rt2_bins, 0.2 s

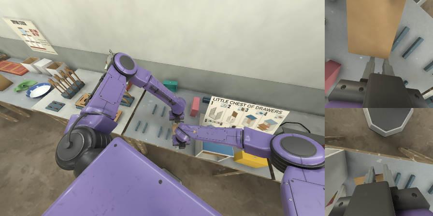R 342 67 77, -2 -1 -100, -62 79 0, 24. L 470 169 79, 1 1 -100, -62 78 0, 24. Base. Camera 117 40 772, 48 32 -82, 55 -83 0

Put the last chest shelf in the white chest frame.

0 128 128 128 128 128 128 191 128 128 128 128 128 128 191 104 128 128
